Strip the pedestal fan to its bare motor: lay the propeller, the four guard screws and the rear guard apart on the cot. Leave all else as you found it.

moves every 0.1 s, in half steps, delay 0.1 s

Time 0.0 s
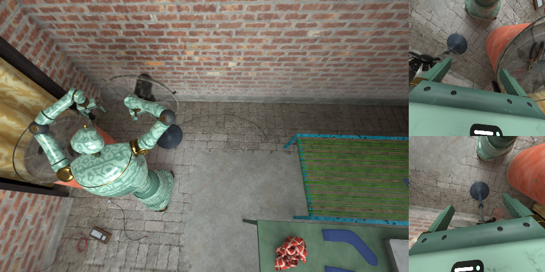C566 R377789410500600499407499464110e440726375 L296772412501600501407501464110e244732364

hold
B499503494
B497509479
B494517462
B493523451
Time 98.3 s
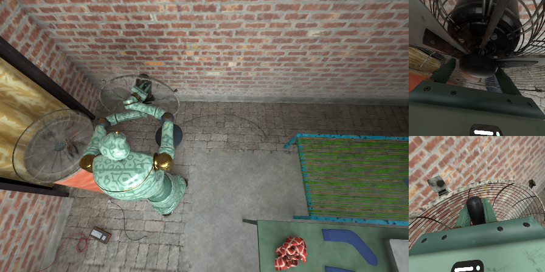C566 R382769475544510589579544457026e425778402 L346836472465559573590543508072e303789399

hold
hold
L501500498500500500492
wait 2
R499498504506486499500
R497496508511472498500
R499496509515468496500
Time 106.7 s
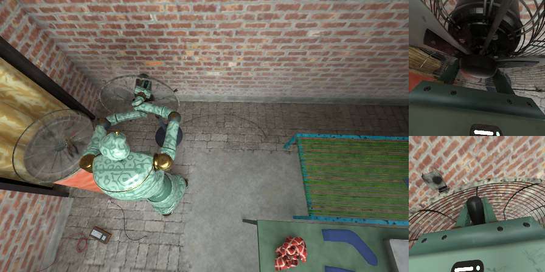C566 R380770482516502599588544485026e438773401 L346836472464559573590543509072e304789399

R491504499506486499500
R488504499508478499500
R490504500510476500500
R490504497510476500500
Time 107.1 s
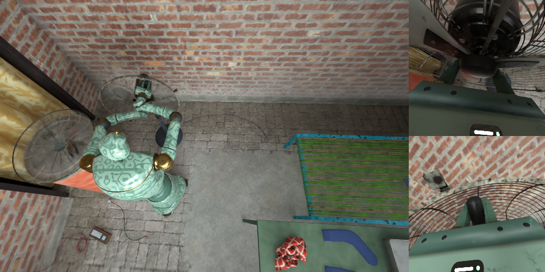C566 R380769482508498600589545494027e442773400 L346836472464559573590543509072e304789399

R490504497508482499500
hold
hold
hold
R498506499497504500500
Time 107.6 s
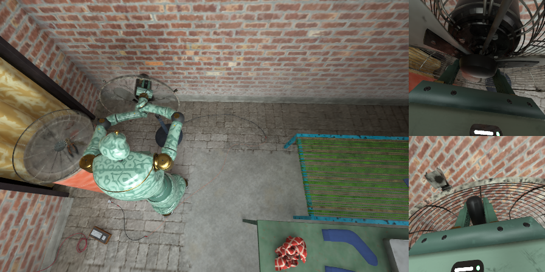C566 R379769482503495600590545500028e445772399 L346836472464559573590543509072e304789399

R501506498490514500500
R501506498488520499500
R501506498490520500500e464498506
R501506498493514500500
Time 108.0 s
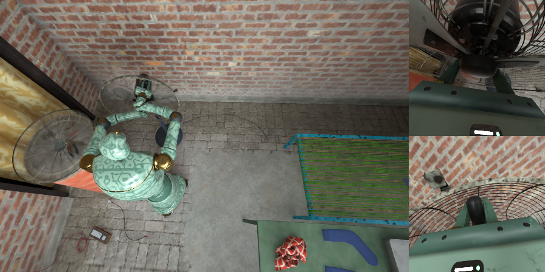C566 R380770482514502599589544486028e438773401 L346836472464559573590543509072e304789399

hold
hold
R501504498494510501500
R502506497490518500500
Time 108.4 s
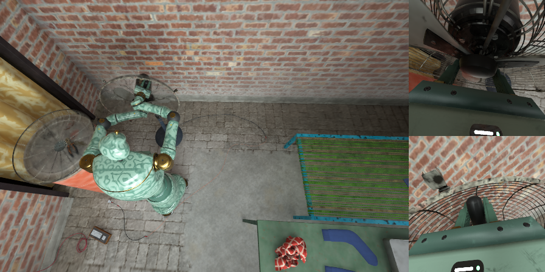C566 R380770481519504598588544481028e436773401 L346836472464559573590543509072e304789399

R502504497490522500500
R502504497489522502500
R502504497492514501500
R500502497497506500500
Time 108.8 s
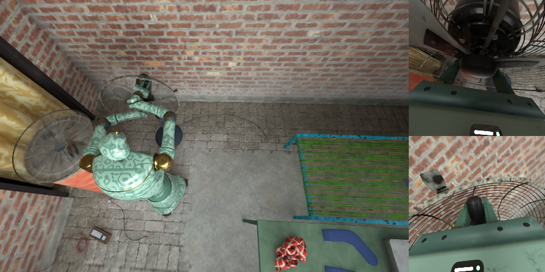C566 R381770481534512593584541464028e428773401 L346836472465559573590543509072e304789399

hold
R498502499
R498502499500502500500
R501502498494512501500
